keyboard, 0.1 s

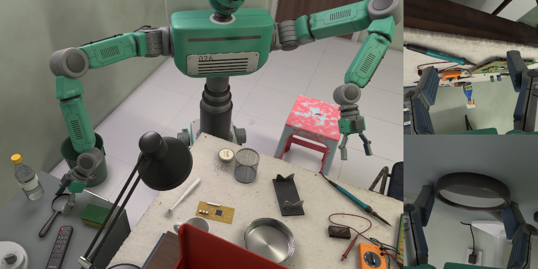R -513 1095 746, -57 75 -34, 51 0 -86, 81. L 552 892 810, 17 70 -69, 97 -1 23, 82. Camera 1710, 1 70 71, 100 -1 0

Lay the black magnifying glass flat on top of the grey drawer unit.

R> r1 z23
